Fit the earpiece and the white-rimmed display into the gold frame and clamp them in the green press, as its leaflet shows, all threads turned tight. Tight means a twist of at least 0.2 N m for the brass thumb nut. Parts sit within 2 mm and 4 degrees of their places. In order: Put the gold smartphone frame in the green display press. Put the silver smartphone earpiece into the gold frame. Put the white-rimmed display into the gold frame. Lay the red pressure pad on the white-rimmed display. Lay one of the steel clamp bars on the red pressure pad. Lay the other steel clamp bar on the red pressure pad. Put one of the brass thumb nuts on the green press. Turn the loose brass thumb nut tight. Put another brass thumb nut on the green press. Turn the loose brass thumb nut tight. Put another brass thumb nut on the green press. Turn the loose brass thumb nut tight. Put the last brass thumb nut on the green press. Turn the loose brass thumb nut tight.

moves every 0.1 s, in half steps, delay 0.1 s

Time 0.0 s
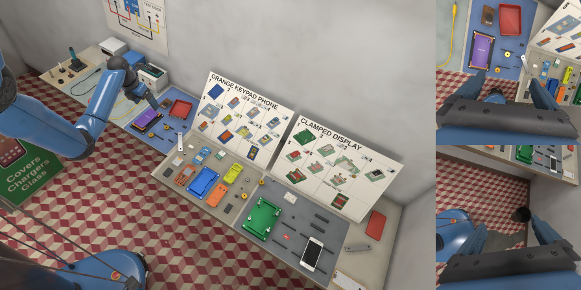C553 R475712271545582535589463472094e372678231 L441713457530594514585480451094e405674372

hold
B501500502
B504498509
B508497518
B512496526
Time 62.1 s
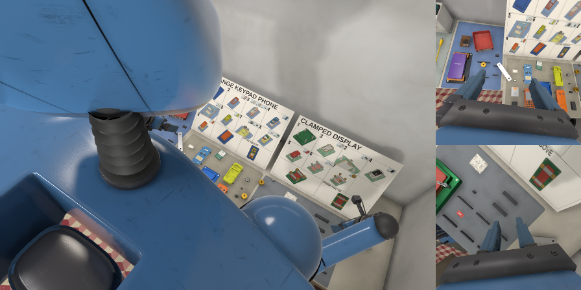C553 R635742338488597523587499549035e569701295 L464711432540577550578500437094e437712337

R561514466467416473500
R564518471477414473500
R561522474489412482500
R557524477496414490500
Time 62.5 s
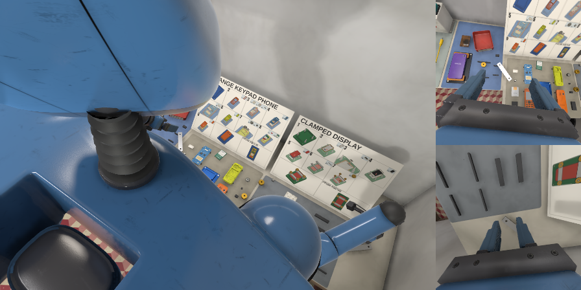C553 R648746332498600501538500593035e576696300 L464711432540577550578500437094e437712337

R551534479499420496500
R542542485500430498500
R525536492500456498500
R510524496500482498500
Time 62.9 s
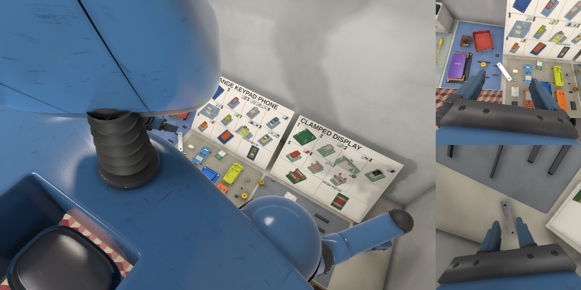C553 R657754328499600500489500599035e583691300 L464711432540577550578500437094e437712337

R502512500
R500504500
hold
R500500500
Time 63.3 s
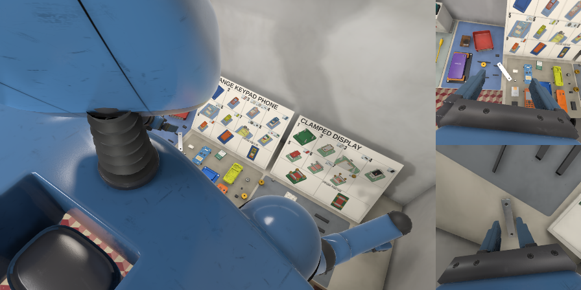C553 R658756328500600500487500599035e583690300 L464711432540577550578500437094e437712337

hold
hold
R504510501
R507522503502502498500
R507532503
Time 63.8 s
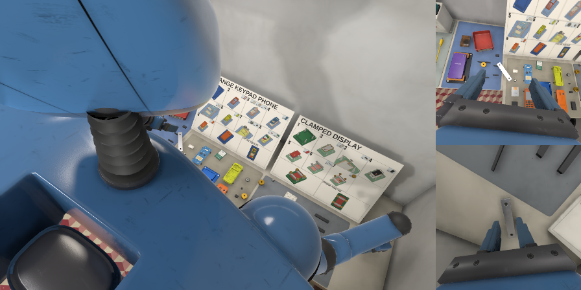C553 R659759328500600500488500599035e584690300 L464711432540577550578500437094e437712337

R504538501500502500475
R502528500
R500512500
R500504500
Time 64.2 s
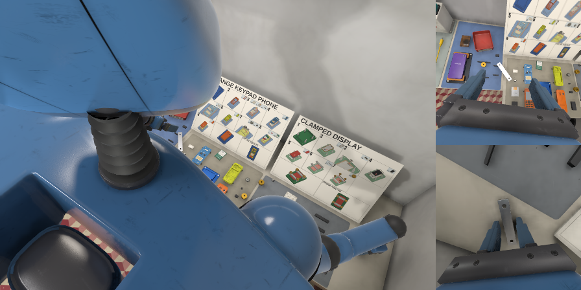C553 R659765328500600500488500599025e586688301 L464711432540577550578500437094e437712337

hold
R500500500
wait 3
R500488500
R496472501
